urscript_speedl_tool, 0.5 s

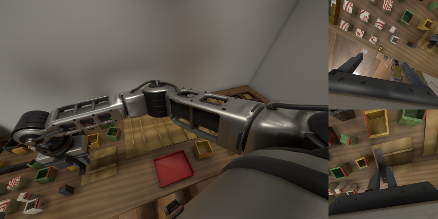R -287 424 159, 0 100 0, 95 0 31, 17. L -401 333 -20, 0 100 0, 86 0 52, 110. Base. Head -31 45. Camera 487, 0 71 71, 100 0 0

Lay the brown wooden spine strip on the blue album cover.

speedl(in_tool([-0.014, 0.213, -0.051, -0.01, 0.00, 0.31]), a=5) # right
rq_move(221) # right
speedl(in_tool([0.000, 0.000, 0.000, 0.00, 0.00, 0.00]), a=5) # left
rq_move(0) # left
set_base([0.000, 0.000, 0.000])
set_head([0.00, 0.00])
